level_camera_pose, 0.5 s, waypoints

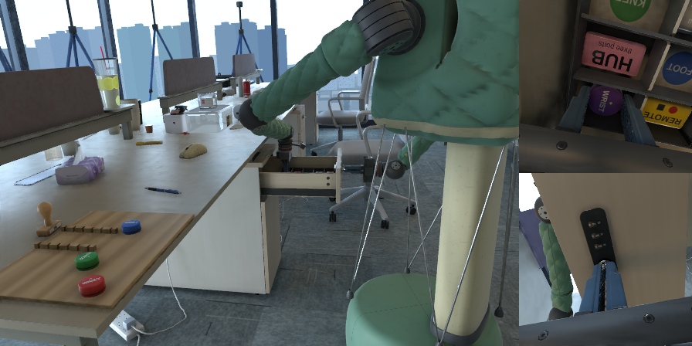R 370 535 1730, -98 0 21, 0 100 0, 4. L 105 586 1895, 2 100 5, -21 5 -98, 39. Base. Camera 1140, -2 29 96, 100 5 0
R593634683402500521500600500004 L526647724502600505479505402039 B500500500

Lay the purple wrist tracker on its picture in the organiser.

R593634683402500521500600500000 L526647724501600505479505402054
